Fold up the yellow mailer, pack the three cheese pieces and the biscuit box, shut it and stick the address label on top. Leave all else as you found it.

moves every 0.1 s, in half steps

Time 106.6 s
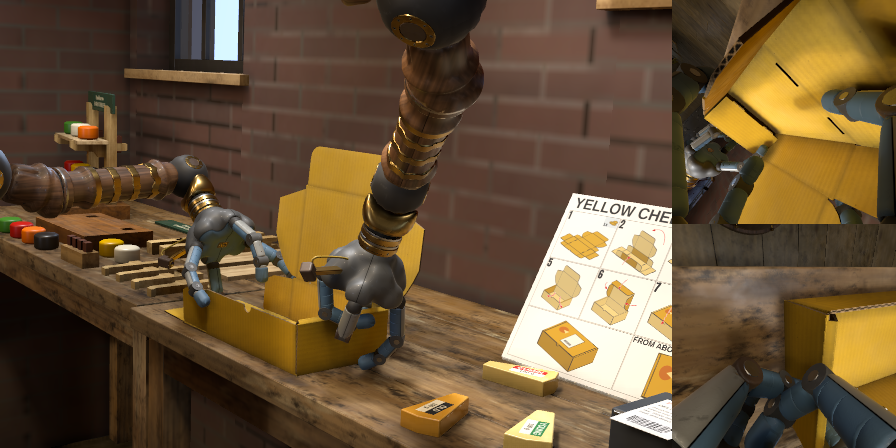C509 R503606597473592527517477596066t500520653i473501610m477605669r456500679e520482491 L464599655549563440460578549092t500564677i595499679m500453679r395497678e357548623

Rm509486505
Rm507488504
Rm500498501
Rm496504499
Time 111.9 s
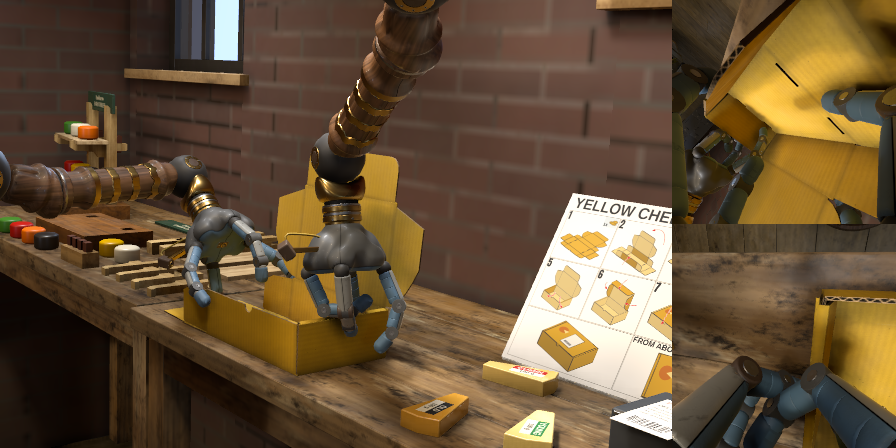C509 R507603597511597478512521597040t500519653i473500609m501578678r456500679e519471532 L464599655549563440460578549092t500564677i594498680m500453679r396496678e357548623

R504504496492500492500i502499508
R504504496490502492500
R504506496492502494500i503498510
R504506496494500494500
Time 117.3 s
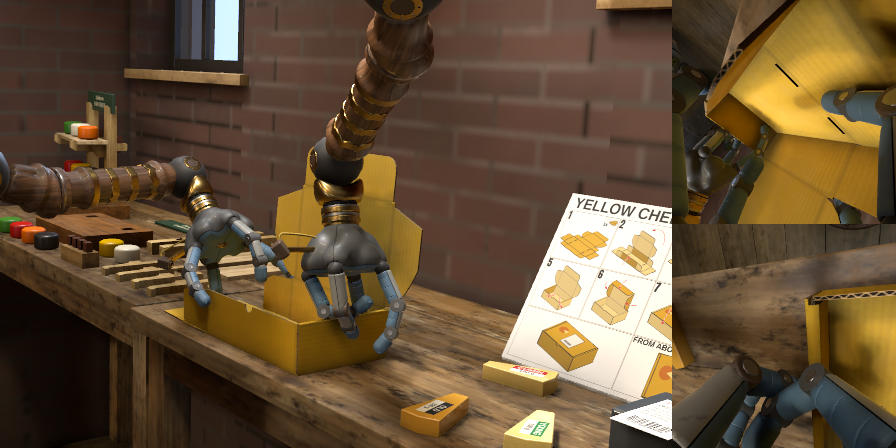C509 R507603595511594469526528593044t500519653i472500611m506582677r456500679e517474536 L464599655550562440461578549092t500564677i593498680m500453679r396496678e357548623

Lt500515502i506503498r498501499
Lt500520502i509506497r497502499
R511540478 Lt500522502i512507497r496503499
Lt500527501i503502500r498501500
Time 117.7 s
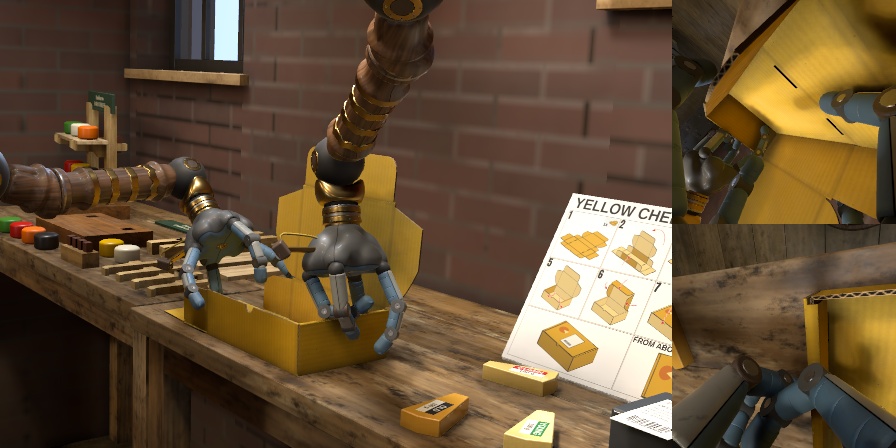C509 R508604595511594469526528593043t500519653i471499610m506582677r456500679e517474535 L464600655550562440461578549090t500562677i601503678m500453679r394498677e357548623

R511540478 Lt500528500i497498501r500499500
Lr502499500
Lt500528500i496497501
Lt500528500
hold
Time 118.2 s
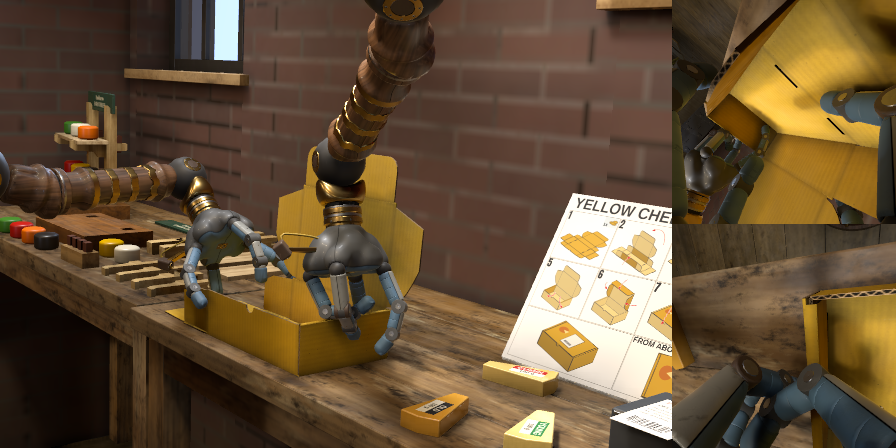C509 R508604595510594469526528593043t500519653i471499610m506581677r456500679e517474535 L464599654550562439462579548091t500563677i598500679m500453679r395498677e357548623

hold
Ri504501505
R507534480492502490500i505502504
R507524482494502490500i505503503
R505516486496500494500i505504505e494502512
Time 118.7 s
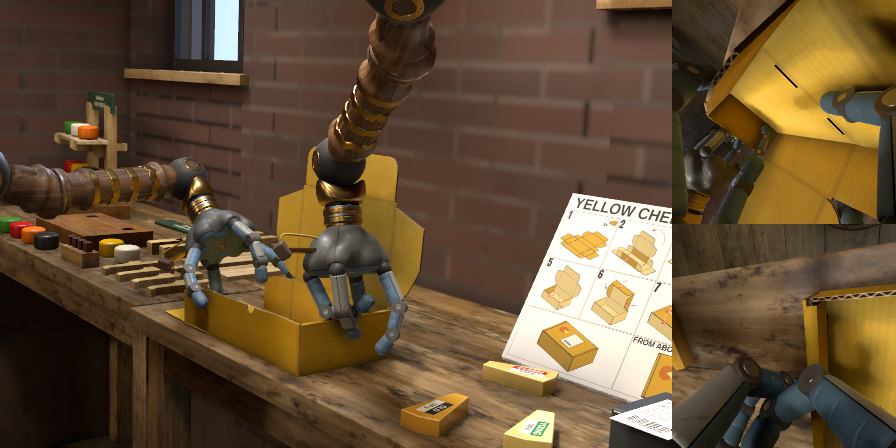C509 R508604594510595469526527593042t500520652i472500607m506582677r456500679e518474534 L464599654550562439462579548091t500563677i598500679m500453679r395498677e357548623

R506508490500498496500i504503507
R504502496506494500500i503502511
R502498500512490504500
R502494504516488507500i501497508
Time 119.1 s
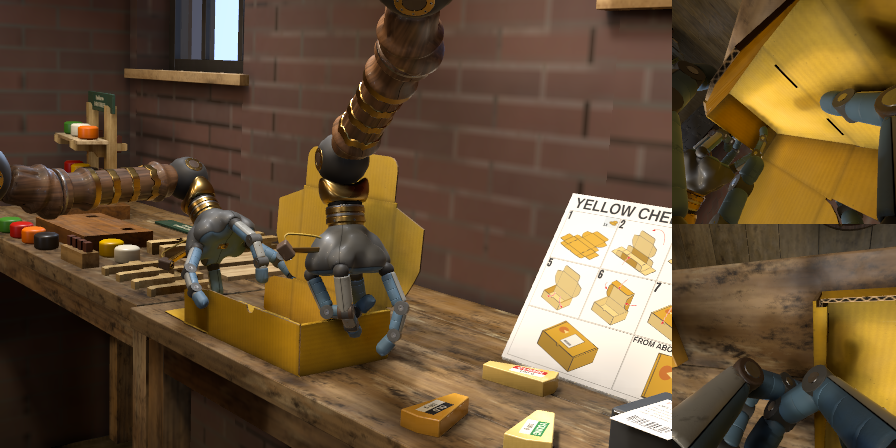C509 R508603594509597476520522595039t500522651i473502607m504580678r456500679e520472530 L464599654549562439461578548091t500563677i598500679m500453679r395498677e357548622

R498494506516488509500i503496510
R496496506514490509500i502498508 Lt500528500
Ri502499506m501498500 Lt500528500
hold
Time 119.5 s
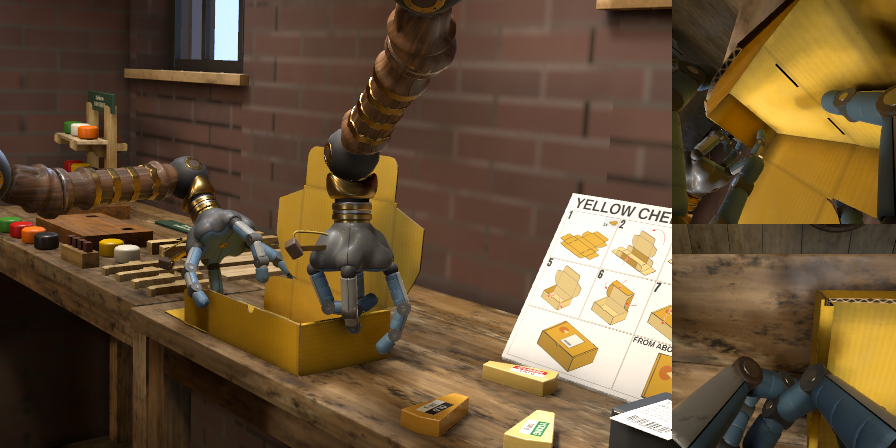C509 R508603595504599486512514598037t500520652i473501608m502577678r456500679e522472523 L464599654550562439461578548092t500564677i598500679m500453679r395498677e357548622

Ri502499505 Lt500528500
Rm500499500
hold
hold
R498502502
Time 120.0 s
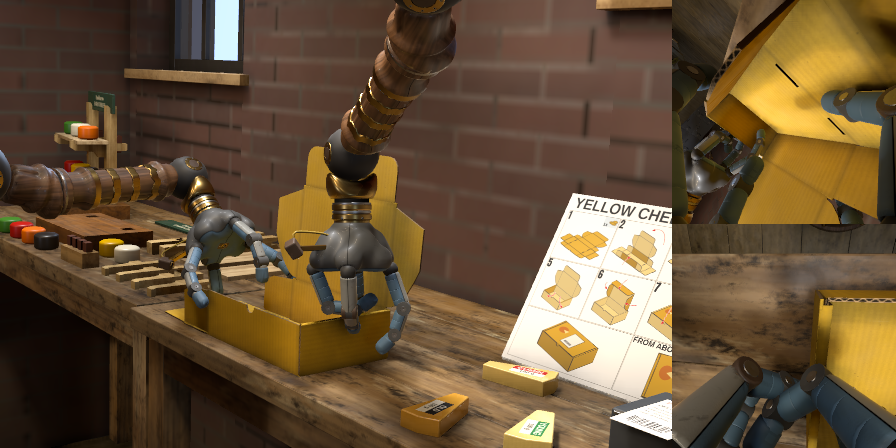C509 R508603596504599486512514598036t500520652i473501608m503576678r456500679e521472523 L464599654550562439461578548092t500564676i598500679m500453679r395498677e356548622

hold
R498502502
hold
hold
R500488500504500502500e504492496
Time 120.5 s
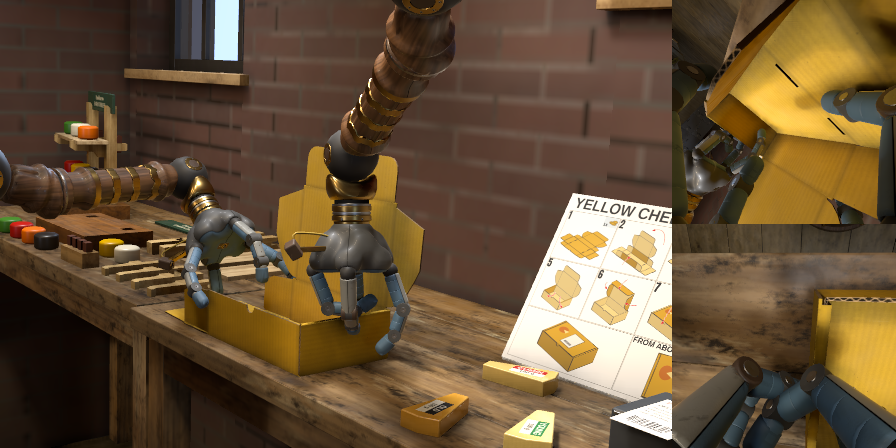C509 R508603596504599486512514598036t500520652i473501608m503576678r456500679e521472523 L464599654550562439461578548092t500564676i598500679m500453679r395498677e356548622

R500472500506500504500
R496456502508500504500
R490444506508500502500
R487440515508500496500e510464494
